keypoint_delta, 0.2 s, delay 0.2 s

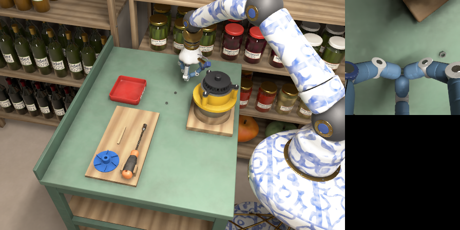R 92 827 978, 0 100 -1, -98 0 -19, 4, tips 0 -11 132, 9 5 133, -8 4 132. Base. Camera 879, 2 73 68, 100 -3 0

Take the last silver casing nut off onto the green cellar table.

R499549502494499501503499502t500505497i495493495m505499497 B500500500
